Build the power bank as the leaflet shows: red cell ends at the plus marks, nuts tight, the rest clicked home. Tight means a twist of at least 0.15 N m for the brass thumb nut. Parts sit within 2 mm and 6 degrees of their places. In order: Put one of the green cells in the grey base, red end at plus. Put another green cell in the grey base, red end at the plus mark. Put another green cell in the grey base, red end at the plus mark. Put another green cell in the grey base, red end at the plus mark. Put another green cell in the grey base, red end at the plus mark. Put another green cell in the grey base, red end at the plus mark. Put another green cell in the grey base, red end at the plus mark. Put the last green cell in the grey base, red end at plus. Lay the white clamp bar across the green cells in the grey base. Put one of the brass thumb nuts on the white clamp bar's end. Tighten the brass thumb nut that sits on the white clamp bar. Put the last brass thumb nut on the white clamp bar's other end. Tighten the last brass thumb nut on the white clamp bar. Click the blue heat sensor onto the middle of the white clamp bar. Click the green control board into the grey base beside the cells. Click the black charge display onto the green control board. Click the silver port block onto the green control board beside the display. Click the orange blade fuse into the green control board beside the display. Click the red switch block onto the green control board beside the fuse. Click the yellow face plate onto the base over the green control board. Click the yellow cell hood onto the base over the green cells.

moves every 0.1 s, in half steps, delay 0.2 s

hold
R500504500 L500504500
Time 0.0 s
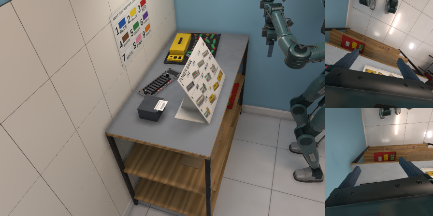C543 R639703649500600500480500402110e699608671 L619702566500600500480500402110e623665494

R500514500e500514500 L500514500e500514500
R500522500e500524500 L500522500e500524500
R500520500e502522499 L500520500e500522500
hold
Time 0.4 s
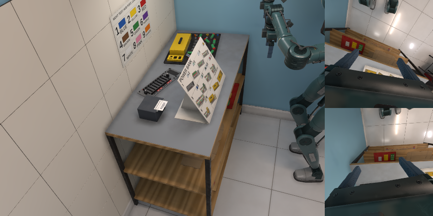C543 R640705649501600500480500402110e699611671 L619704566500600500480500402110e623668494

hold
hold
hold
R486482492500508500463e496502501
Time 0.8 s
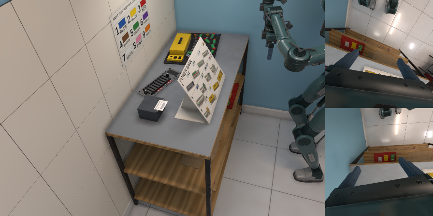C543 R639706649500600500480500402110e699612671 L619705566500600500480500402110e623669494

R475464486500516500500e493506503
R467458481500522500500e487506501
R467466483500522500500e481506497
R479478489500514500500e486504497
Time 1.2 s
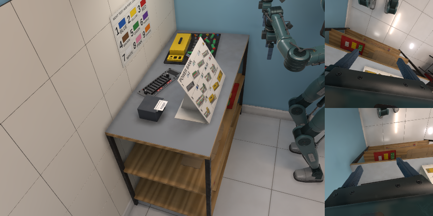C543 R635700647500600500470500405088e698613671 L619705566500600500480500402110e623669494

R492494497
hold
hold
hold
B503499506
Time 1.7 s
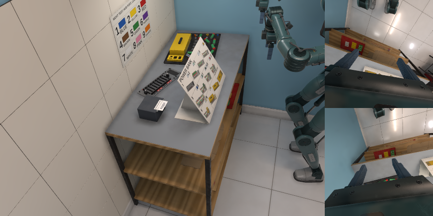C543 R632698645500600500464500407073e696613671 L619705566500600500480500402110e623669494

B507497516
B513495528
B518494539
B523492549
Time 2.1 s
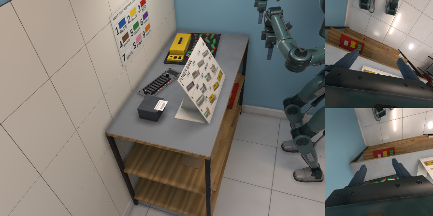C543 R626698643500600500468500405073e689613671 L617705563500600500484500401110e624669491

B527491558
B531490566
B533490571
B535489576
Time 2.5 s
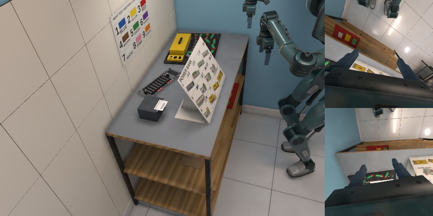C543 R607698633500600500482500402073e669613671 L609705553500600500498500400110e626669484

B536489578
B537488580
B536488578
B536489577
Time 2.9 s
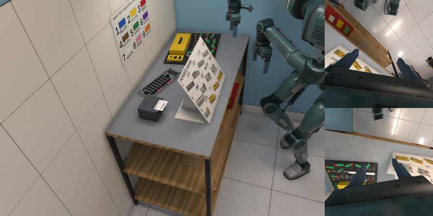C543 R577698609500600500508500400073e624613659 L599705532500600500524500403110e633669468

B533490571
B530490566
B527491558
B523492549
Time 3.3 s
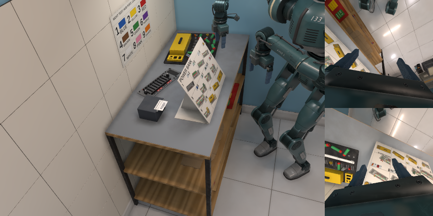C543 R556698583500600501529501404073e591613642 L595705513500600500544500410110e642669458

B518494539
B513496529
R502498501 B507497517
hold
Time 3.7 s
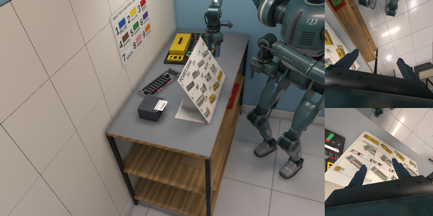C543 R547698567500600501540501409073e575613630 L594705502500600500555500416110e648669453

hold
hold
hold
hold
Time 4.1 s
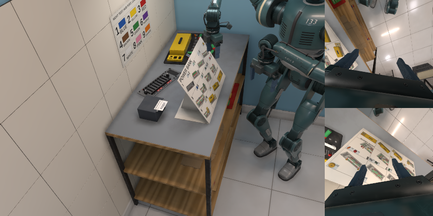C543 R547698566500600500541500409073e574613629 L594705501500600500556500417110e649669453

hold
R498498530500506500500e501510533
R495496566500512500500
R492494602500518500500
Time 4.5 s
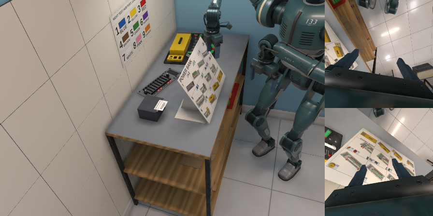C543 R547697568500600501540501408073e574614631 L594705501500600500556500417110e649669453

R491494625500522500500
R490494636500524500500
R490496642500524500500
R490498642503524499500e562552602
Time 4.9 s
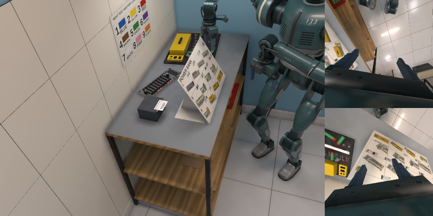C543 R545696592500600499526500403073e581621655 L594705501500600500556500417110e649669453

R491498638503524499500e570538579
R491498638503524499500e576518560
R491500645503524499500e577510547
R491502649504524500500e573500532
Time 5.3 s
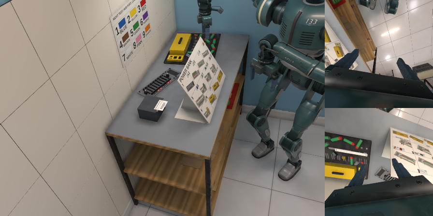C543 R543696621500600499509499400073e596630673 L594705501500600500556500417110e649669453

R492504647504522502500e565492520
R490506646502522501500
R489508648502522501500
R491512649503522499500
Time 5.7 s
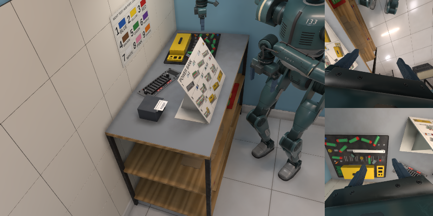C543 R541697651500600499493499400073e610630679 L594705501500600500556500417110e649669453

R492516647503520499500
R492520645502518501500
R493526644502518501500
R493534644502518501500
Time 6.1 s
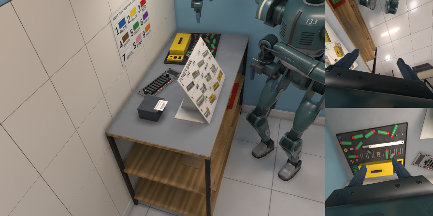C543 R538701681500600499479499402073e612633681 L594705501500600500556500417110e649669453

R493546639504516502500
R496566623504514502500
R497586601503512499500
R497598562503508499500
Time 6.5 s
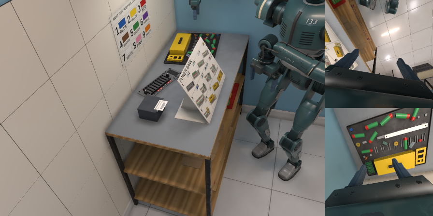C543 R537712709500600499467499405073e606642683 L594705501500600500556500417110e649669453

R499604528504504502500
R500586509
R501564503
R501536503
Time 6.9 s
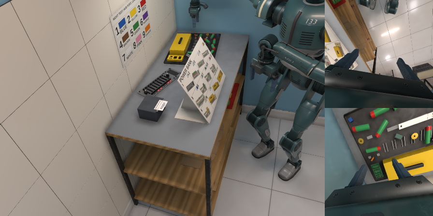C543 R537732717500600499464499407073e599652683 L594705501500600500556500417110e649669453

hold
hold
hold
R500500500
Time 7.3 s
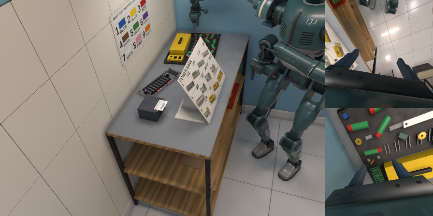C543 R537737717500600500464500407073e598654683 L594705501500600500556500417110e649669453

hold
R505496502
R518488504
R527498508
R533534510
R526560511
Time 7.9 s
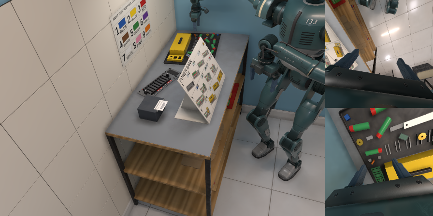C543 R539735717500600500464500407073e601652684 L594705501500600500556500417110e649669453

R511562505
R502544501
R500520500
hold
